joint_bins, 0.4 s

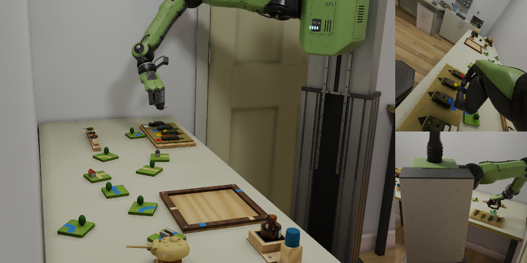R joints -57 105 79 47 64, 367 -464 90, -5 11 -99, 59 80 6, 7, tips 18 31 107, 18 61 108, 6 45 63, -10 43 56. Torso joints 726. Base. Camera 1584 579 463, -78 -56 -27, -59 81 3

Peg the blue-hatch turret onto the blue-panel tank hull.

129 128 127 130 129 0 128 128 128 128 128 128 128 128 128 128 128 128 111 128 128 128
